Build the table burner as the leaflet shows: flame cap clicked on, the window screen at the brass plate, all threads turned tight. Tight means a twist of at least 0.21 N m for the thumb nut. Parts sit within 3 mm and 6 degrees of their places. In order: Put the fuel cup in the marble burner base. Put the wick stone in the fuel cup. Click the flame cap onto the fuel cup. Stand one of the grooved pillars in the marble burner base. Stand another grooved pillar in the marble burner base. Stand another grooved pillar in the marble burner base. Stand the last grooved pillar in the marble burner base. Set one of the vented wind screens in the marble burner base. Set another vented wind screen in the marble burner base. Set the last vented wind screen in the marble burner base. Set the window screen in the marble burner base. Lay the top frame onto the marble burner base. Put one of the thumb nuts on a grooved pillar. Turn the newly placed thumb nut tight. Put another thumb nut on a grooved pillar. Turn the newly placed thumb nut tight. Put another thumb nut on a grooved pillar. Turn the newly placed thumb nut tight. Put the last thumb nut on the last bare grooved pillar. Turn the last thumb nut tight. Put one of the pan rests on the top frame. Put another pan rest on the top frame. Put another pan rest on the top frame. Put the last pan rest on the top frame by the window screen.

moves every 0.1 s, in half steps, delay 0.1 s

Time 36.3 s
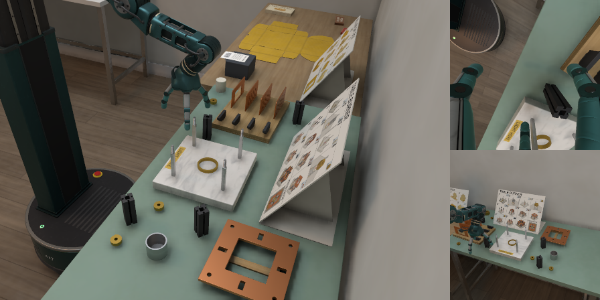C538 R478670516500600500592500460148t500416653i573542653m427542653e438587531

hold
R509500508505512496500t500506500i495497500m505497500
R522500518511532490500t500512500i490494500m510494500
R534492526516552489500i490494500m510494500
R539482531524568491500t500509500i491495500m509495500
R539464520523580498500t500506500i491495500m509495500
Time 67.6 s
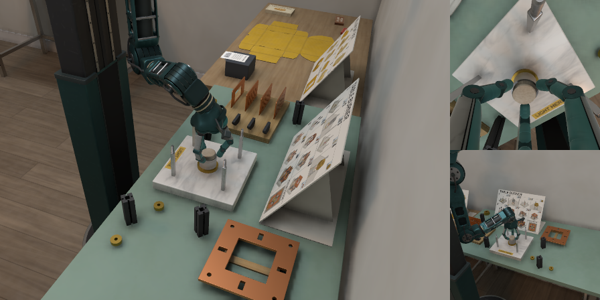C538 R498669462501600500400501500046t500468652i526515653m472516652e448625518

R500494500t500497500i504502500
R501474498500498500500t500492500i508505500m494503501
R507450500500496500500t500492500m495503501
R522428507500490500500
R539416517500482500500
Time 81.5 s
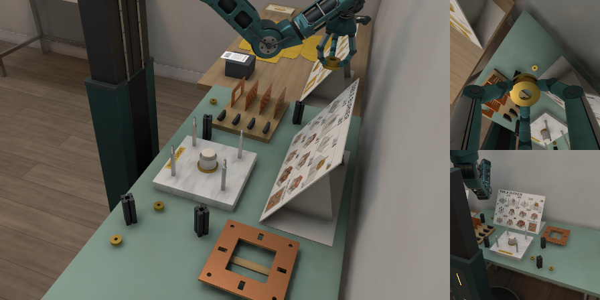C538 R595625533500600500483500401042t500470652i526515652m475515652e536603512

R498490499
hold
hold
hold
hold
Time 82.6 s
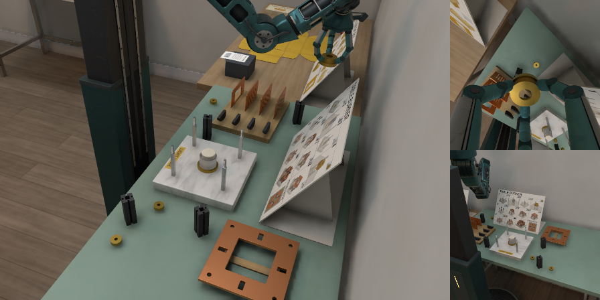C538 R590624535499600500483500401042t500470652i526515652m475515652e529599513

B444500501
B439500501
B435500500
B433500500
B434500500
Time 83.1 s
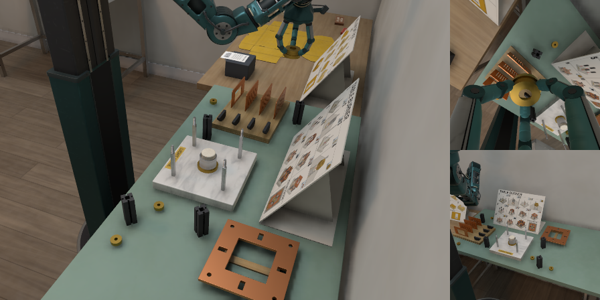C538 R560623545500600500483500401042t500470652i526515652m475515652e501599524

B436500500
B442500500
Ri467480480m532483482 B449500500
Ri467480480m532483482 B458500500
Ri467480480m532483482 B468500500
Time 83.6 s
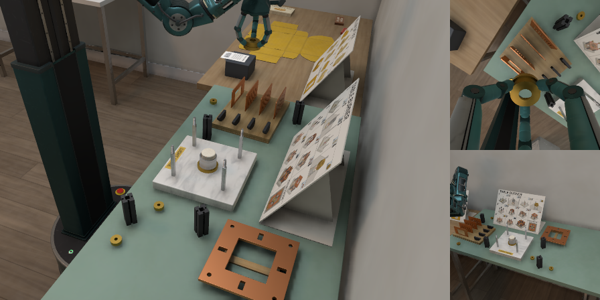C538 R529622557500600500483500401042t500470652i526515652m475515652e470599535

Ri467480480m532483482 B479500500
R506502499i467480480m532483482
Ri467480480m532483482
Ri467480480m532483482
Ri467480480m532483482
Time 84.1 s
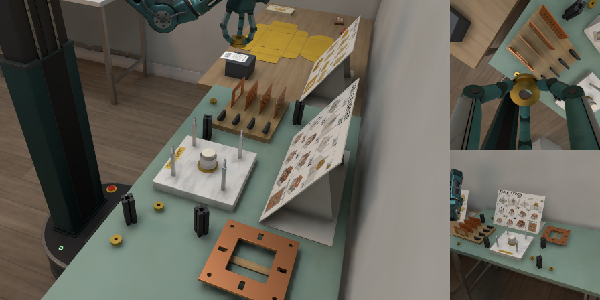C538 R520623560500600500483500401042t500470652i526515652m475515652e461599538

Ri467480480m532483482
Ri467480480m532483482
Ri467480480m532483482
Ri467480480m532483482
Ri467480480m532483482
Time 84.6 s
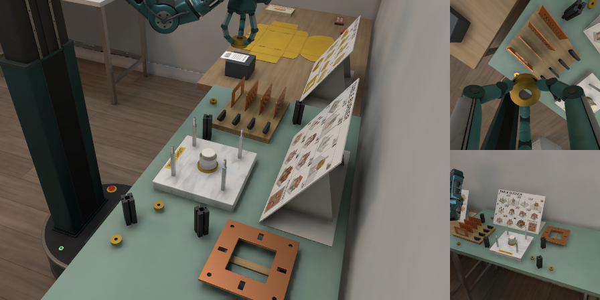C538 R520623560500600500483500401042t500470652i526515652m475515652e461599538

Ri467480480m532483482
R499498497i467480480m532483482
R493488481502504497500i467480480m532483482
R487482457504510493500i467480480m532484482
R481500425504514493500i467480480m532484482
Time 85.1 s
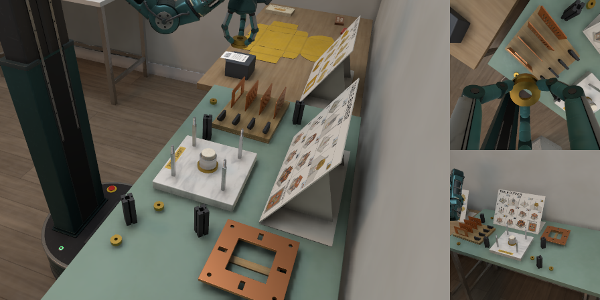C538 R520622558501600500482501402042t500470652i526515652m475515652e461600537

R476524398504516493500i467480480m532484482
R474538387502518497500i467480480m532484482
R474540387499518497500i467480480m532484482
R473540389497518501500i467480480m532484482
R471540390498518503500i467480480m532484482
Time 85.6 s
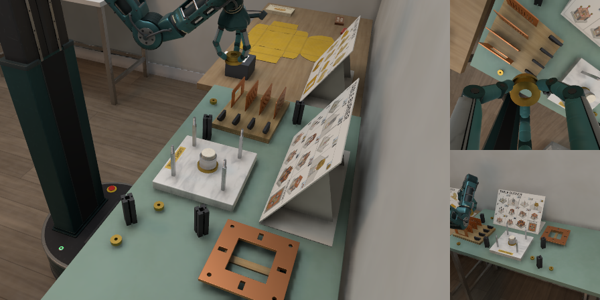C538 R515627536506600503469505405042t500470652i526515652m475515652e451608524

R474540390497518505500i467480480m532484482
R475540388496516507500i467480480m532484482
R474540387497516508500i467480480m532484482
R474540387499516506500i468480480m532484482
R474540387500518504500i468480480m532484482
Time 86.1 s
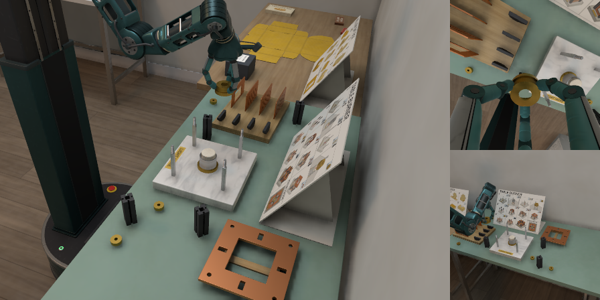C538 R507639502502600500453501412042t500470652i526515652m475515652e444610512

R474540387499518502500i467480480m532484482
R474538390498516499500i468480480m532484482
R474540390498516499500i468480480m532484482
R478546406498512499500i468480480m532484482
R483552426498508499500i468480480m532484482
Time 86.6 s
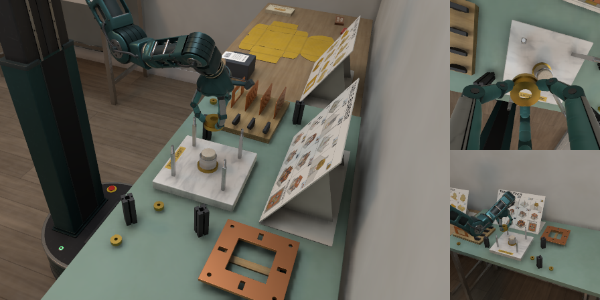C538 R501650472500600501440501420042t500470652i526515652m475515652e440607499

R489550458498504499500i468480480m532484482
R497540486498502499500i468480480m532484482
R499524502i468480480m532484482
Ri468479480m532484482
Ri468479480m532484482
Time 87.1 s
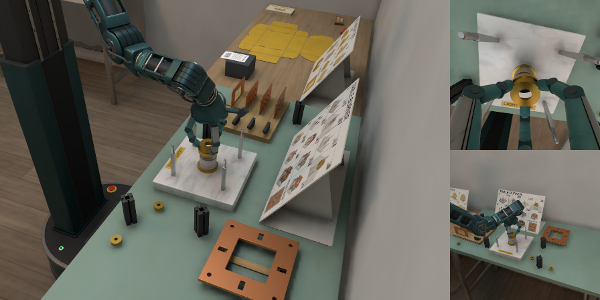C538 R498662462501600500436501423042t500470652i526515652m475515652e439605494

Ri468479480m532484482
Ri468479480m532484482
R502500501i468479480m532484482
R501504503i468479480m532484482
R501506503499500502500i468479480m532484482
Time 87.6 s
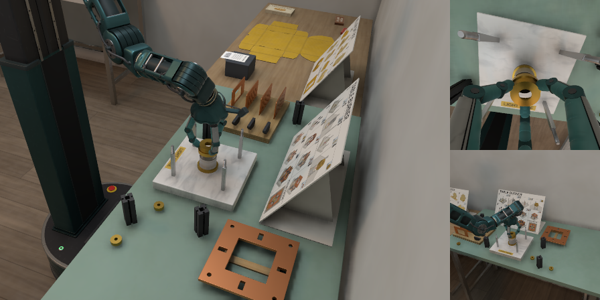C538 R498662462501600500436500423042t500470652i526515652m475515652e439605495

R500510500i468479480m532484482
R500510500i468479480m532484482
R500510500i468479480m532484482
R500512500i468479480m532484482
R500512500i468479480m532484482
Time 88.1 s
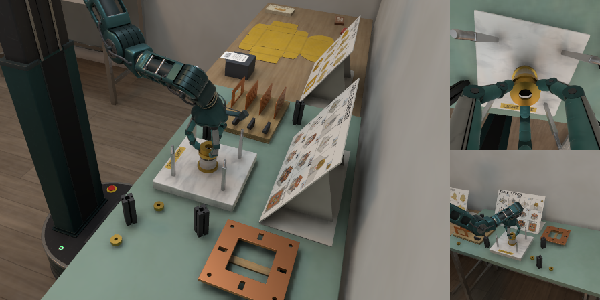C538 R498665462500600500436500423042t500470652i526515652m475515652e439605495

R500510500i468479480m532484482
R500510500i468479480m532484482
R500510500i468479480m532484482
R500510500i468479480m532484482
R500510500i468479480m532484482
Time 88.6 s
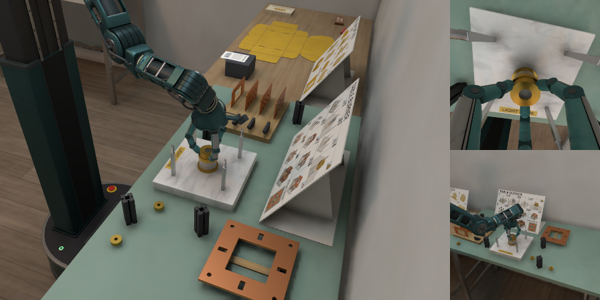C538 R498668462500600500436500423042t500470652i526515652m475515652e440605495

R500514500i468479480m532484483
R500516500i468479480m532484483
Ri468479480m532484482
Ri468479480m532484482
Ri468479480m532484482
Ri468479480m532484483
